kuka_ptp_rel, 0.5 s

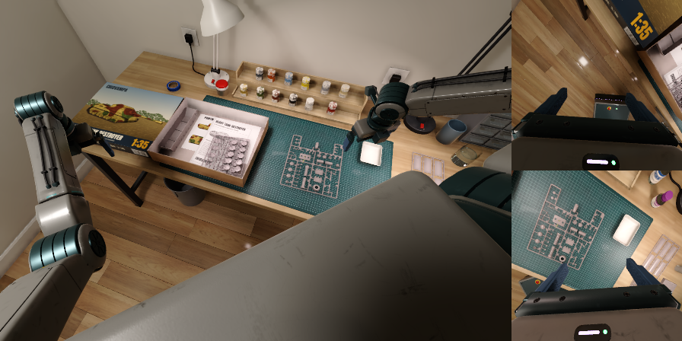R joints -36 93 115 60 -55 50, 397 -553 229, 14 -17 -98, -20 -97 14, 110. L joints 44 0 61 0 -105 0, 723 238 214, 0 0 -100, 0 -100 0, 110. Torso joints 882. Camera 115 -34 828, 48 -23 -85, -44 -90 0

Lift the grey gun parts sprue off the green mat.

R: PTP_REL {A1 15.28, A2 -21.89, A3 -5.45, A4 -4.94, A5 -18.22, A6 -10.70}
L: PTP_REL {A1 -0.07, A2 -0.03, A3 0.08, A4 -0.04, A5 0.01, A6 0.01}
